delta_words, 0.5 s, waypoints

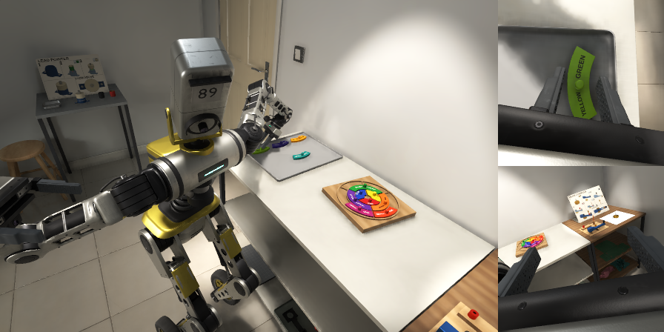R -321 335 356, 100 7 1, 2 -3 -100, 110. L 88 734 1317, -55 81 -20, -34 0 94, 41. Base. Camera 786, 1 55 83, 100 -3 0

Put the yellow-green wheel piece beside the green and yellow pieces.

R right 0 L right 1 down 19 away 1 tipaway 0 B500500500
